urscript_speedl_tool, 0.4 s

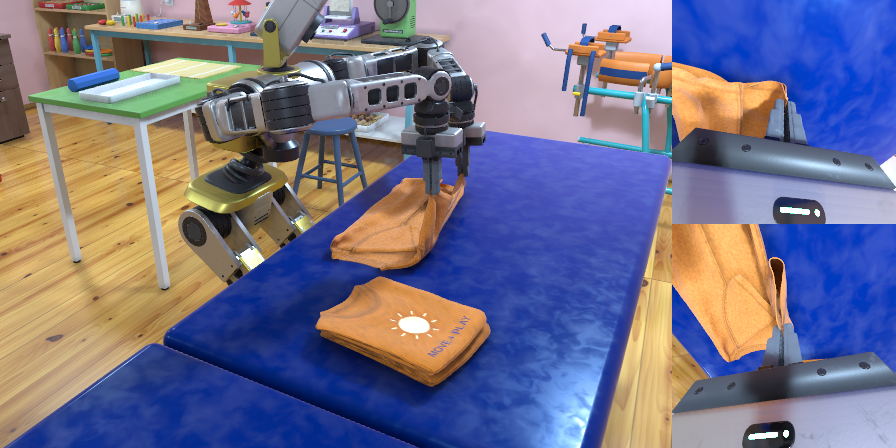R 189 470 1152, 7 100 -3, 88 -7 -47, 3. L 317 555 1470, 12 99 -6, 91 -13 -40, 4. Base. Camera 615, -1 43 90, 100 1 0

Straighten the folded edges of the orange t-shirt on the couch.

speedl(in_tool([0.001, -0.100, 0.014, -0.13, 0.01, 0.00]), a=5) # right
rq_move(244) # right
speedl(in_tool([0.002, -0.032, 0.002, -0.16, 0.00, 0.00]), a=5) # left
rq_move(243) # left
set_base([0.000, 0.000, 0.000])
